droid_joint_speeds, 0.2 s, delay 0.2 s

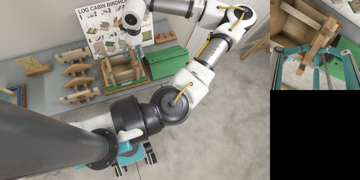R joints 98 64 -93 120 -87 89 -32, 401 -219 122, 1 2 -100, -2 -100 -2, 11, tips 0 -18 198, 4 8 196, -5 8 196. Torso joints 361. Base. Camera -38 -97 792, 35 -9 -93, -32 -95 -3

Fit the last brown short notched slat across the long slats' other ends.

[0.17, -0.07, 0.14, -0.03, 0.22, 0.21, 0.14, 0.91, 0.000, -0.012, 0.002, 0.007, 0.002, 0.002, -0.013, 0.010, 0.003, 0.000, 0.000, 0.000, 0.00]
